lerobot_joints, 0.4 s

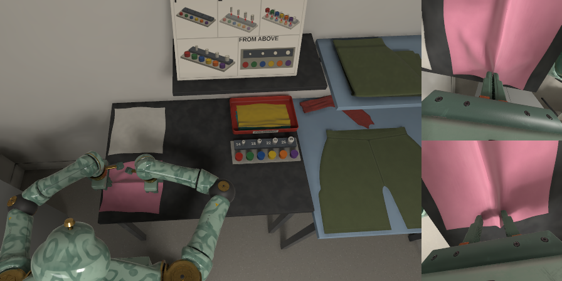R joints 94 30 -84 105 116 -113 21, 509 -106 19, 0 0 -100, 100 -1 0, 41. L joints 84 23 -65 101 124 -137 33, 519 84 47, 0 -1 -100, -100 0 0, 2. Torso joints 174. Base. Camera 100 -313 1197, 46 -3 -89, -6 -100 0
{"right_j1.pos": 94.1, "right_j2.pos": 30.5, "right_j3.pos": -84.0, "right_j4.pos": 105.1, "right_j5.pos": 116.4, "right_j6.pos": -112.9, "right_j7.pos": 21.2, "right_grip.pos": 37, "left_j1.pos": 83.8, "left_j2.pos": 22.9, "left_j3.pos": -65.5, "left_j4.pos": 101.3, "left_j5.pos": 123.7, "left_j6.pos": -137.5, "left_j7.pos": 33.0, "left_grip.pos": 2, "t1.pos": 173.8, "forward.pos": 0.0, "left.pos": 0.0, "turn_left.pos": 0.0}

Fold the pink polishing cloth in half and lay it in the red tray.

{"right_j1.pos": 92.9, "right_j2.pos": 30.4, "right_j3.pos": -84.0, "right_j4.pos": 104.7, "right_j5.pos": 114.8, "right_j6.pos": -112.2, "right_j7.pos": 20.5, "right_grip.pos": 37, "left_j1.pos": 83.8, "left_j2.pos": 22.8, "left_j3.pos": -65.5, "left_j4.pos": 101.2, "left_j5.pos": 123.7, "left_j6.pos": -137.5, "left_j7.pos": 33.0, "left_grip.pos": 4, "t1.pos": 173.6, "forward.pos": 0.0, "left.pos": 0.0, "turn_left.pos": 0.0}
